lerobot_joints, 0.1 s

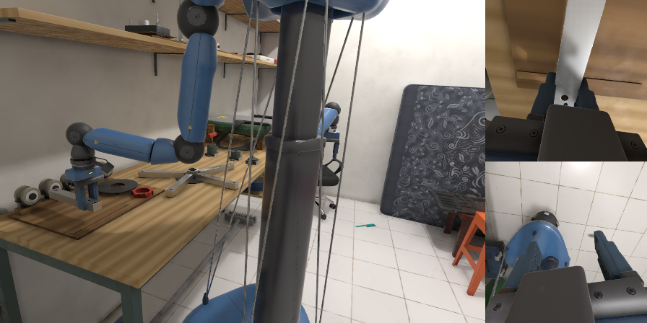R joints 69 -2 115 0 -113 -34, 199 -522 128, 0 0 -100, -57 -82 0, 76. L joints 61 -2 104 -1 -102 -30, 244 518 68, -1 0 -100, 53 -85 -1, 30. Torso joints 720. Base. Camera -716 575 483, 80 -53 -29, -54 -84 5
{"right_j1.pos": 68.8, "right_j2.pos": -2.2, "right_j3.pos": 115.2, "right_j4.pos": 0.0, "right_j5.pos": -113.2, "right_j6.pos": -34.4, "right_grip.pos": 81, "left_j1.pos": 61.2, "left_j2.pos": -1.7, "left_j3.pos": 103.8, "left_j4.pos": -0.5, "left_j5.pos": -102.3, "left_j6.pos": -29.6, "left_grip.pos": 32, "t1.pos": 720.4, "forward.pos": 0.0, "left.pos": 0.0, "turn_left.pos": 0.0}

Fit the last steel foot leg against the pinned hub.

{"right_j1.pos": 68.8, "right_j2.pos": -2.2, "right_j3.pos": 115.3, "right_j4.pos": 0.0, "right_j5.pos": -113.2, "right_j6.pos": -34.4, "right_grip.pos": 81, "left_j1.pos": 51.8, "left_j2.pos": -5.3, "left_j3.pos": 108.4, "left_j4.pos": -0.2, "left_j5.pos": -102.9, "left_j6.pos": -24.6, "left_grip.pos": 0, "t1.pos": 720.5, "forward.pos": 0.0, "left.pos": 0.0, "turn_left.pos": 0.0}
